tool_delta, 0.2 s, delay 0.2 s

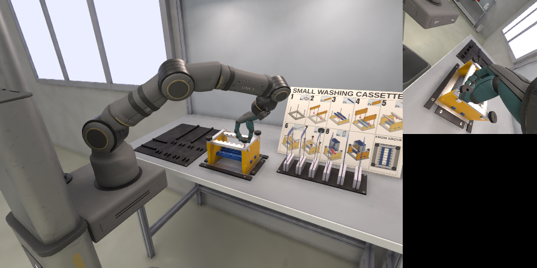R 129 356 747, 0 100 0, -77 0 64, 20, tips 14 24 106, 18 56 105, 4 56 105. Base. Camera 502, -3 40 92, 100 8 0

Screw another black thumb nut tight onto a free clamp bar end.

R501500505500500500485t500516496i499493498m500493498 B500500500
